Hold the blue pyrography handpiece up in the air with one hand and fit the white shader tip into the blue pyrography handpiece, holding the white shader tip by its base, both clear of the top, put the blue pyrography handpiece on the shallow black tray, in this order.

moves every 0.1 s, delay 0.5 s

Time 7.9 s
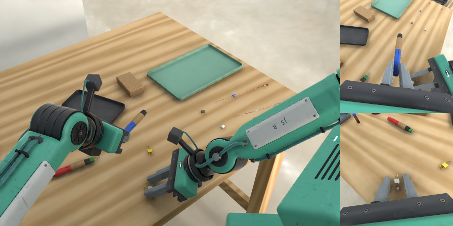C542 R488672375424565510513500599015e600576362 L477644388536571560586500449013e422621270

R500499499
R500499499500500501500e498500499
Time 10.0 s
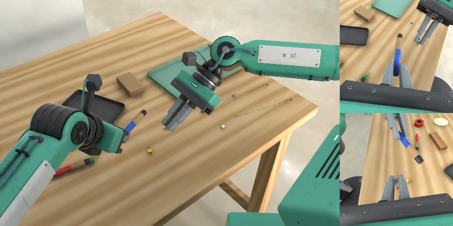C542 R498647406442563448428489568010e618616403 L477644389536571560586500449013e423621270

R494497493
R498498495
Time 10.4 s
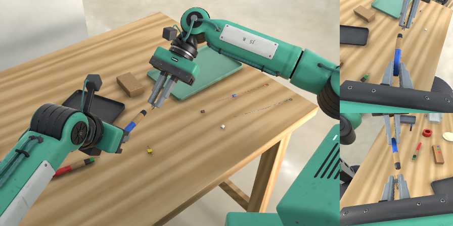C542 R490642415454562437414487550010e593624400 L476644389536571560586500449013e423621270

hold
hold
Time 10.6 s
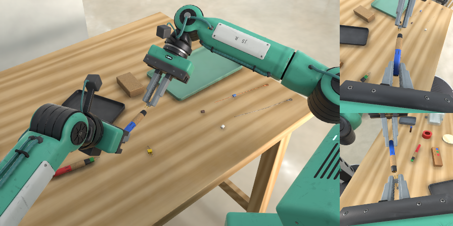C542 R488641414454563437414486550010e591623399 L477644388536571560586500449013e423621270

hold
R502500497
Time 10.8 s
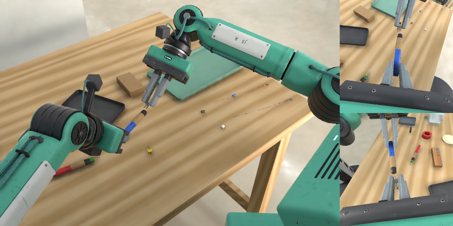C542 R488641413454563437414486550010e591623399 L477644389536571560586500449013e423621270

R503501495
R503502495
R501501496
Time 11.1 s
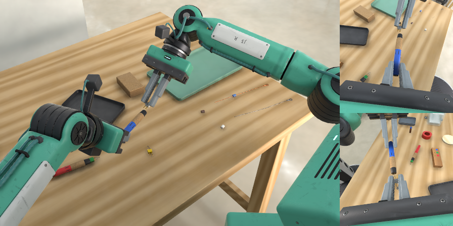C542 R488641413454563437414486550010e591623399 L477644389536571560586500449013e423621270

R500499497
R500499496
R499499495
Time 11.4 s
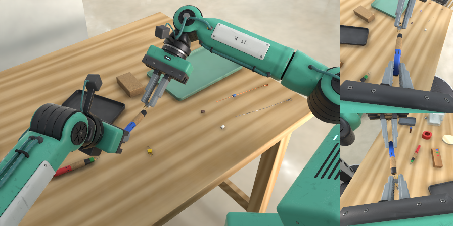C542 R489642413454563437414486550010e593623399 L477644389536571560586500449013e423621270

R499499494
R498499493
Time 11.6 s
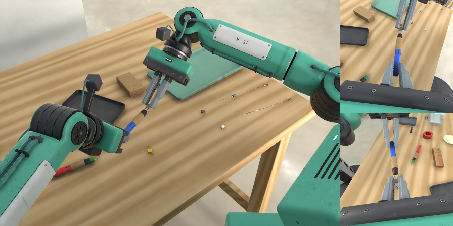C542 R489642412454563437414486550010e593623400 L477644389536571560586500449013e422621270

R497499493499499500500
R497499492498499501500
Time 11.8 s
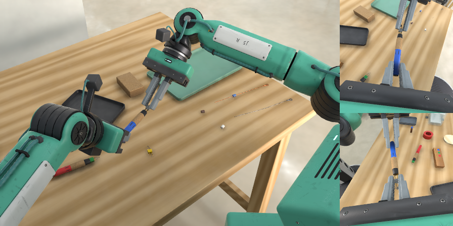C542 R488642412454563437414486550010e593623399 L477644389536571560586500449013e422621270

R496499491
R497499490
